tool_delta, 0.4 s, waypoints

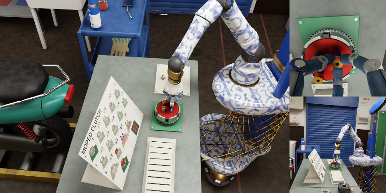R 126 1105 907, 0 100 0, 78 0 -63, 14, tips 0 -16 146, 13 6 146, -13 7 146. Base. Camera 1212, -1 76 65, 100 1 0

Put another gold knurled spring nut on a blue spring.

R501499501501501611486t500509496i485494492m514491492 B500500500
